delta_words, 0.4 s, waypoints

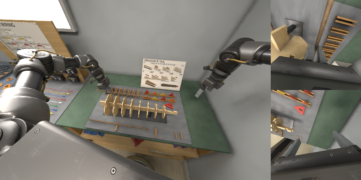R 446 444 386, 0 100 0, 91 0 42, 110. L -228 582 521, 24 97 -3, 16 0 99, 11. Base. Camera 729, 0 74 68, 100 0 0

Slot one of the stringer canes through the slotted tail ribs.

R right 0 L right 63 up 84 near 51 cw 1 tipleft 1 close 11 B500500500
